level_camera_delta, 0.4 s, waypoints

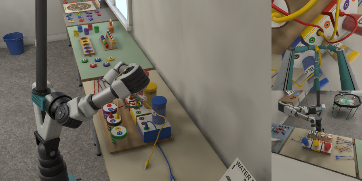R -16 1067 1503, 46 83 30, 69 -55 47, 12, tips 0 -13 197, 11 7 198, -10 5 197. Base. Camera 1224, -2 54 84, 100 3 0

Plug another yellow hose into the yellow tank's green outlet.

R494504506500500500510t500522492i471482486m529484486 B500500500
